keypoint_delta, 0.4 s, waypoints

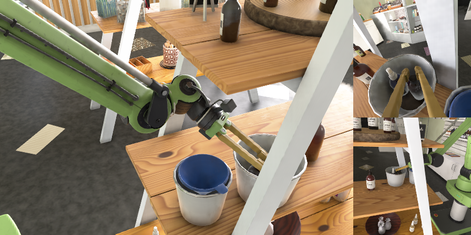R 205 536 582, 77 53 -36, -43 1 -90, 15. Camera 656, -1 57 82, 100 1 0

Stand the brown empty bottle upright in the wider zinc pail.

R500502500506501513494501488
